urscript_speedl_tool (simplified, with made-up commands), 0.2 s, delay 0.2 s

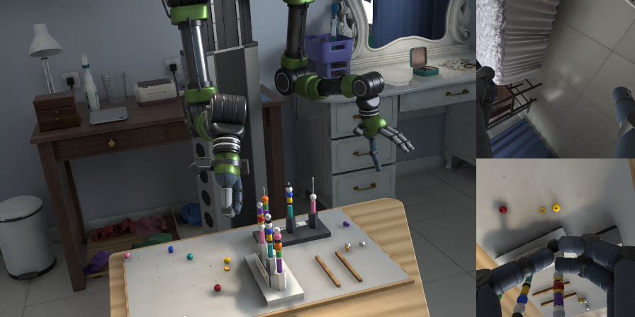R -59 531 1001, 0 100 -1, 13 1 99, 2, tips 0 -10 129, 12 11 131, -12 6 129. L 420 602 1430, 38 76 -53, -40 65 64, 126, tips 0 75 145, 12 -74 147, -12 -74 147. Base. Camera 670, -3 37 93, 100 9 0

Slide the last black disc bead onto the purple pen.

right: speedl(in_tool([-0.137, 0.138, -0.067, 0.01, -0.03, -0.23]), a=5)
right: rq_move(255)
right: set_thumb([0.000, 0.000, 0.000])
right: set_index([0.000, 0.000, 0.000])
right: set_middle([0.000, 0.000, 0.000])
left: speedl(in_tool([0.000, 0.000, 0.000, 0.00, 0.00, 0.00]), a=5)
left: rq_move(0)
left: set_thumb([0.000, 0.000, 0.000])
left: set_index([0.000, 0.000, 0.000])
left: set_middle([0.000, 0.000, 0.000])
set_base([0.000, 0.000, 0.00])
